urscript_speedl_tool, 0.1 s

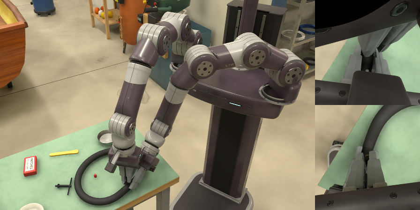R -103 773 667, 0 100 0, -98 0 19, 9. L -96 817 675, -49 64 -59, -77 -1 63, 23. Base. Camera 839, 0 58 81, 100 0 0

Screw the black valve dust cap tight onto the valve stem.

speedl(in_tool([-0.007, 0.001, 0.000, -0.02, 0.00, 0.02]), a=5) # right
rq_move(255) # right
speedl(in_tool([0.000, 0.000, 0.000, 0.00, 0.00, 0.00]), a=5) # left
rq_move(255) # left
set_base([0.000, 0.000, 0.00])
